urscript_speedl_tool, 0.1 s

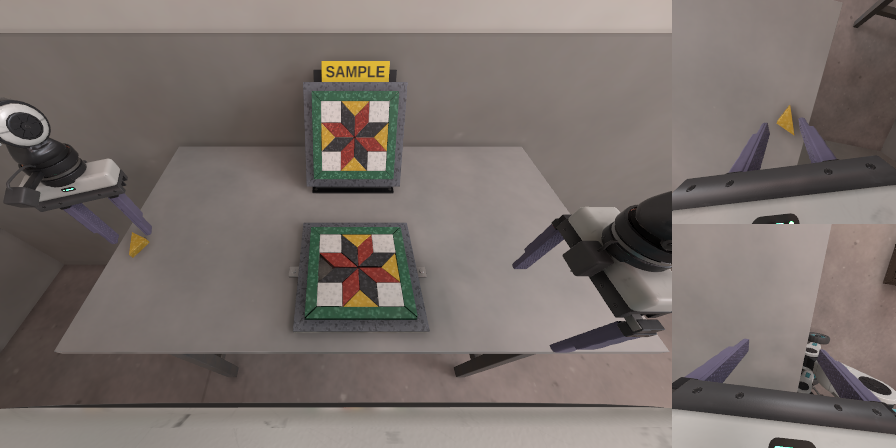R 340 414 155, 0 100 0, 0 0 -100, 128. L -449 452 323, 0 100 0, -94 0 -35, 55. Base. Head 0 53. Camera 500, 0 79 61, 100 0 0

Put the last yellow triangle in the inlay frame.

speedl(in_tool([0.000, 0.000, 0.000, 0.00, 0.00, 0.00]), a=5) # right
rq_move(0) # right
speedl(in_tool([0.000, 0.000, 0.025, 0.00, 0.00, 0.00]), a=5) # left
rq_move(145) # left
set_base([0.000, 0.000, 0.00])
set_head([0.00, 0.00])
